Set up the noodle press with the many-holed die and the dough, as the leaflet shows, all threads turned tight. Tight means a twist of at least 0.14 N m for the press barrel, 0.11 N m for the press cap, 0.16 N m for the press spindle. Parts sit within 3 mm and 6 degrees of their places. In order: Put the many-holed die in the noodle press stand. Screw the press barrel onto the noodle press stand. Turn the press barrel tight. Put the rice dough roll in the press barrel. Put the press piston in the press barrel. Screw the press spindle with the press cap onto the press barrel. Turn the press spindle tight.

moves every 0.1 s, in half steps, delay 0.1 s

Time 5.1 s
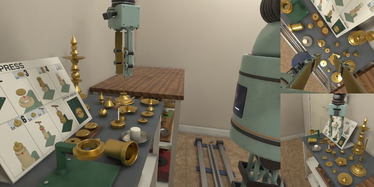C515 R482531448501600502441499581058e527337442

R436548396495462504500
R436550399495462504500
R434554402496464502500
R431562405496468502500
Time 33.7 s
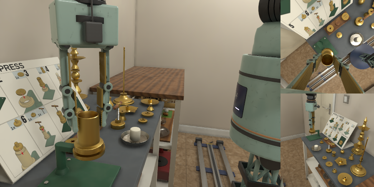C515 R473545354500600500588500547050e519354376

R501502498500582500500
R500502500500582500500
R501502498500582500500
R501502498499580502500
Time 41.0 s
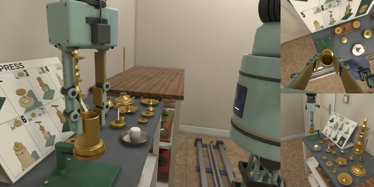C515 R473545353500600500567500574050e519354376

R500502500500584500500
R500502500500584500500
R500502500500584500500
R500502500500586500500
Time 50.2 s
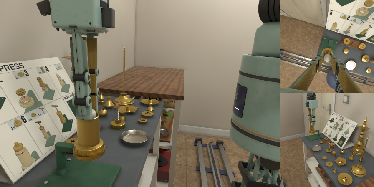C515 R473537353500600500505500600033e523349378

hold
hold
hold
hold
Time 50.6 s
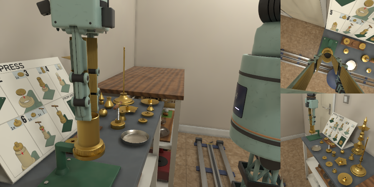C515 R473537353500600500505500600044e523349378

hold
R499486512
R497472528500498500500
R494470561500494500500
R491484588500492500500
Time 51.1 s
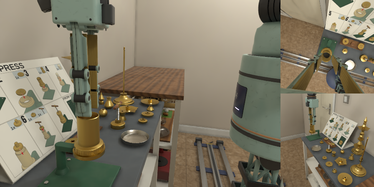C515 R473535356500600500504500600044e525347380

R489512607500488500500
R489536610500484500500
R489566597501480498500
R490586583503478500500
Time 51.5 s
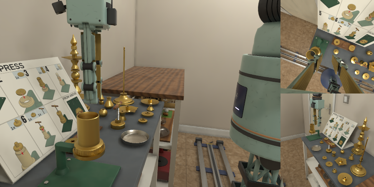C515 R471536376500600499495501600044e521346394

R495602559504476501500
R497606540503474502500
R499596522503478502500
R500580510502484501500
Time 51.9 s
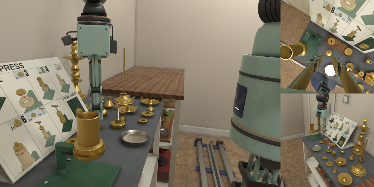C515 R469556390501600499478501598044e505359400

R500556503502490501500
R499540502502494501500
R500520500
hold
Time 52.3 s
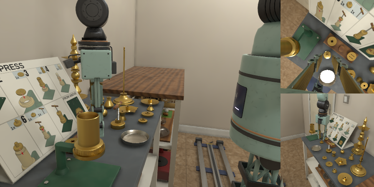C515 R469569392501600499470501595044e497370399

hold
hold
R500518500500500500484
R498532499
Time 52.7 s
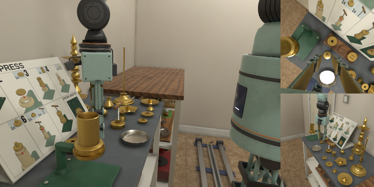C515 R469570391500600500469500595044e497371398

R498536499
R500526500
R500512500500500503500
R500504500
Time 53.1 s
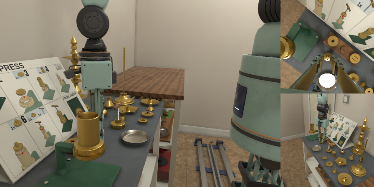C515 R469576391501600500469500595028e493376397

hold
hold
R500500500500500500472
R500500500
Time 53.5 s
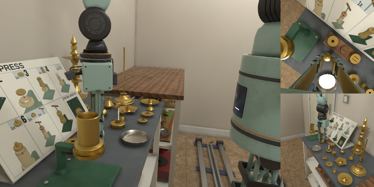C515 R469576391500600500469500595028e493376397

hold
hold
hold
hold
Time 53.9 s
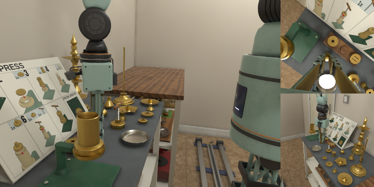C515 R469576391500600500469500595014e493376397

hold
hold
R500474500500498500500
R501446498500496500500
R502410491500490500500
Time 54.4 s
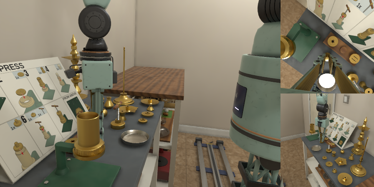C515 R469573391500600500468500595014e494375397

R502390481501484498500
R504378465501478498500
R505382451501474498500
R505392434500470497500
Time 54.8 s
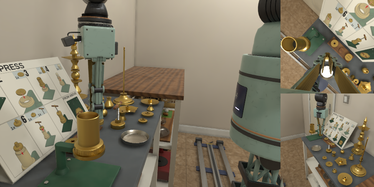C515 R470550386499600500457499590014e508357397

R507400418500466497500
R508416403500464497500
R510434397498464499500
R509464402498470499500
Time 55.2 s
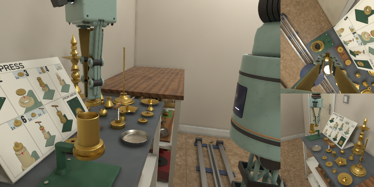C515 R471531369500600501436499577014e524344390

R510490414497476498500
R504514442496484499500
R502526474496492499500
R502518491
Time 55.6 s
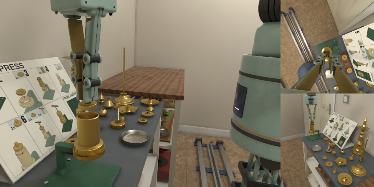C515 R473530354500600501425499566014e528344380

R500508497497498500500
hold
hold
hold
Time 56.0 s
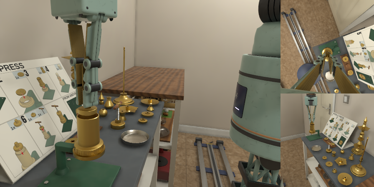C515 R473531353500600500424500565014e527345380

R500504500
R500508500
R500512500
R500512500
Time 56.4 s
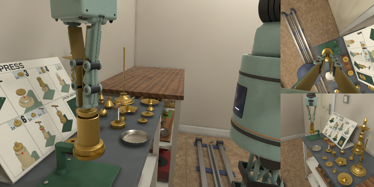C515 R473533353500600500424500565014e526346380

R499512502
R500510500
R500510500
R500510500
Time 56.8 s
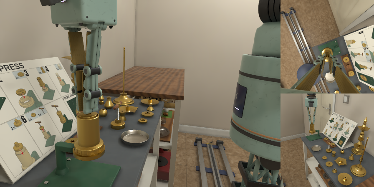C515 R473535353500600500424500565014e525348379

R500510500
R500508500
R500506500
hold
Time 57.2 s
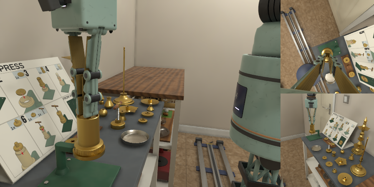C515 R473537353500600500424500565014e523349378

hold
R500498500500500500530
R500500500
hold
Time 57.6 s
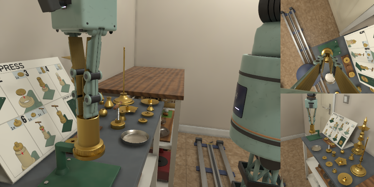C515 R473537353500600500424500565021e523349378

hold
hold
hold
R501486508
R502472524500496500500
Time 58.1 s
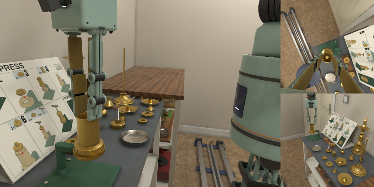C515 R473537353500600500424500565044e523349378

R506468555500492500500
R509480584500488500500
R509492607500484500500
R510500616501480498500
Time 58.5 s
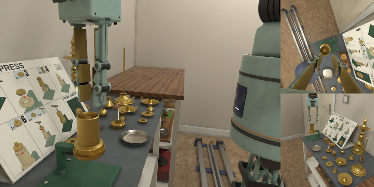C515 R474532364500600500421500561044e526344386

R511508618501476498500
R509514620503474500500
R512516620503474500500
R512520617503474500500
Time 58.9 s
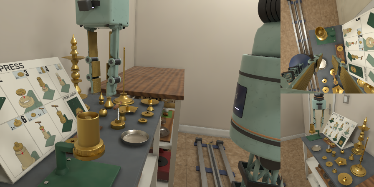C515 R476533388500600498412501547044e524341402

R510526616504476501500
R510530616506478499500
R509536610506480499500
R508542602503482500500
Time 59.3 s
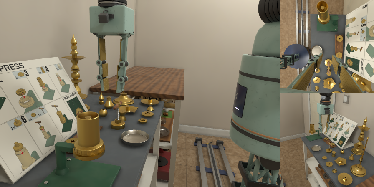C515 R479538413500600498405500531044e519343418

R508544582504488501500
R507544560504492501500
R503542535504494501500
R501534516
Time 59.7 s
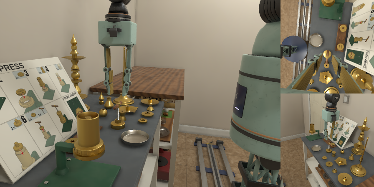C515 R481547430500600498402500521044e512349431

R502518504503498500500
hold
hold
hold
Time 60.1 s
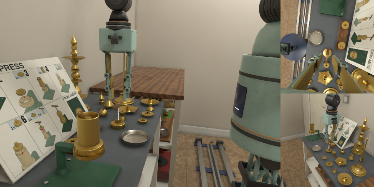C515 R481552432500600499402500519044e509352432

R498516499501500498488
R498532499500502500500
R497542500
R500538500
